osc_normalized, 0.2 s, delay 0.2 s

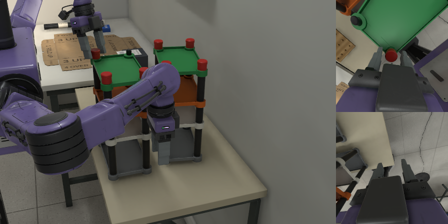R 401 -300 221, 0 0 -100, -5 -100 0, 52. L 311 115 362, 14 -20 -97, -82 -57 0, 52. Base. Camera 137 -1114 821, 29 83 -49, 95 -32 1

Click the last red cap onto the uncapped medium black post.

[0.000, 0.000, 0.000, 0.000, 0.000, 0.000, -0.10, 0.008, 0.027, 0.070, -0.001, -0.001, -0.105, -0.11, 0.000, 0.000, 0.000]
